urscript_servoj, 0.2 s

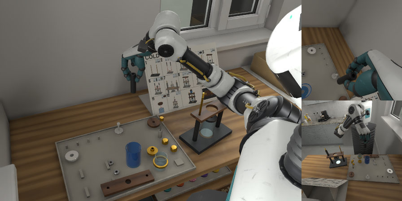R joints 28 60 123 56 -99 32, 458 -400 356, 0 0 -100, 100 -10 0, 12, tips 16 33 124, 24 60 125, 6 60 125, -10 43 56, -22 42 51. Torso joints 372. Base. Camera 103 276 825, 31 -74 -60, -91 -42 4
servoj([0.4919, 1.0400, 2.1462, 0.9706, -1.7220, 0.5633])
rq_move(223)
set_thumb([0.016, 0.033, 0.124])
set_index([0.024, 0.060, 0.125])
set_middle([0.006, 0.060, 0.125])
set_ring([-0.010, 0.043, 0.056])
set_little([-0.022, 0.042, 0.051])
set_torso([0.372])
set_base([0.000, 0.000, 0.0000])

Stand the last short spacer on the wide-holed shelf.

servoj([0.4815, 1.0614, 2.1508, 0.9846, -1.7036, 0.5744])
rq_move(255)
set_thumb([0.017, 0.042, 0.122])
set_index([0.022, 0.055, 0.124])
set_middle([0.006, 0.056, 0.124])
set_ring([-0.011, 0.042, 0.056])
set_base([-0.006, -0.002, -0.0660])
